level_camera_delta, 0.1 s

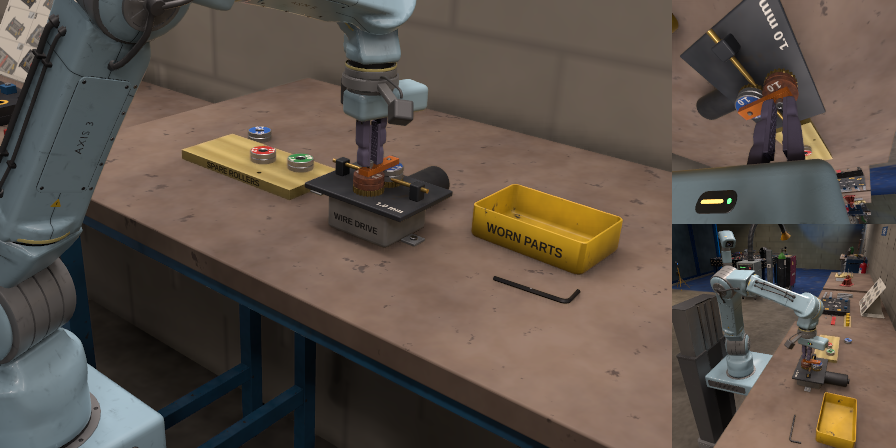R 48 369 987, 0 100 0, -84 0 -54, 8. Camera 478, 1 43 90, 100 -2 0

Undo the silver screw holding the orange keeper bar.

R501499498501453500492
